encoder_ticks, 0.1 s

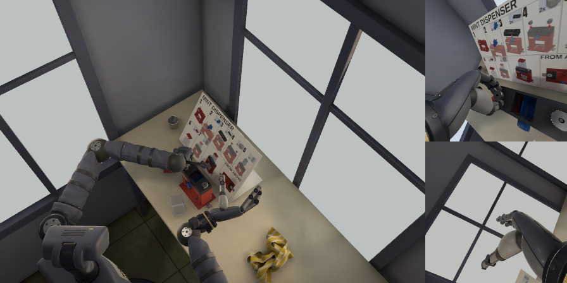R joints 139 51 -105 126 -152 85 7, 544 -203 553, 89 39 23, 40 -92 0, 96, tips 15 -12 123, 21 106 124, 4 106 125, -13 107 122, -28 104 102. L joints 98 26 -90 90 60 -98 95, 623 132 172, 1 0 -100, -82 -57 -1, 21, tips 14 -29 125, 24 -65 126, 6 -65 125, -10 -40 66, -21 -39 60. Torso joints 664. Base. Camera 68 -523 1686, 40 36 -84, 67 -74 0
3633,2632,851,3483,319,3017,2123,96,15,-12,123,21,106,124,4,106,125,-13,107,122,-28,104,102,3160,2346,1024,3067,2727,935,3128,21,14,-29,125,24,-65,126,6,-65,125,-10,-40,66,-21,-39,60,664,0,0,2048

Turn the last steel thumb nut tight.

3633,2631,851,3483,319,3017,2123,96,15,-12,123,21,106,124,4,106,125,-13,107,122,-28,104,102,3160,2346,1023,3067,2728,934,3126,4,16,-42,121,23,-58,124,6,-60,123,-10,-40,63,-20,-39,57,664,0,0,2048
